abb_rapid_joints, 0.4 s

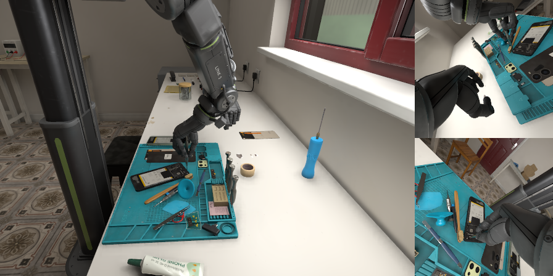R joints 59 35 -121 79 102 -63 -142, 305 -224 832, 2 5 -100, -100 0 -2, 1, tips 13 30 105, 19 40 105, 5 47 106, -8 35 52, -18 33 47. L joints 66 0 -135 58 156 -12 -76, 434 -70 845, -6 0 -100, -13 99 1, 14, tips 14 -21 91, 14 -59 92, 5 -37 63, -8 -33 55, -18 -33 50. Torso joints 928. Base. Camera 324 -808 1180, 6 89 -45, 100 -6 2
T_ROB_R: MoveAbsJ [59.4,35.5,-120.5,79.5,101.9,-62.5,-141.8], vmax, fine, tool0;
T_ROB_R: g_MoveTo 1.0;
T_ROB_R: Set_thumb [12.8,29.8,104.6];
T_ROB_R: Set_index [19.0,39.5,104.7];
T_ROB_R: Set_middle [5.3,47.2,105.7];
T_ROB_R: Set_ring [-8.3,34.7,51.6];
T_ROB_R: Set_little [-18.3,33.3,46.6];
T_ROB_L: MoveAbsJ [66.2,0.4,-134.8,58.0,156.4,-12.5,-76.4], vmax, fine, tool0;
T_ROB_L: g_MoveTo 14.4;
T_ROB_L: Set_thumb [14.0,-20.6,90.6];
T_ROB_L: Set_index [14.2,-58.5,91.8];
T_ROB_L: Set_middle [5.4,-36.7,62.5];
T_ROB_L: Set_ring [-8.0,-33.4,55.4];
T_ROB_L: Set_little [-18.1,-32.8,49.7];
Set_torso [927.6];
Set_base [0.0,0.0,0.0];

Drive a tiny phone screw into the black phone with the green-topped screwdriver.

T_ROB_R: MoveAbsJ [58.9,35.1,-120.3,78.4,102.0,-62.5,-142.5], vmax, fine, tool0;
T_ROB_R: g_MoveTo 0.0;
T_ROB_R: Set_thumb [12.2,33.0,103.7];
T_ROB_R: Set_index [18.9,39.1,104.7];
T_ROB_R: Set_middle [5.6,44.2,104.9];
T_ROB_R: Set_ring [-8.3,34.8,51.6];
T_ROB_R: Set_little [-18.1,33.3,46.5];
T_ROB_L: MoveAbsJ [66.1,0.4,-134.8,58.0,156.4,-12.5,-76.4], vmax, fine, tool0;
T_ROB_L: g_MoveTo 14.2;
T_ROB_L: Set_thumb [14.0,-20.4,90.6];
T_ROB_L: Set_index [13.6,-57.9,92.0];
T_ROB_L: Set_middle [5.4,-36.7,62.6];
T_ROB_L: Set_ring [-8.1,-33.5,54.9];
T_ROB_L: Set_little [-17.8,-32.3,49.9];
Set_base [0.0,-0.1,0.0];
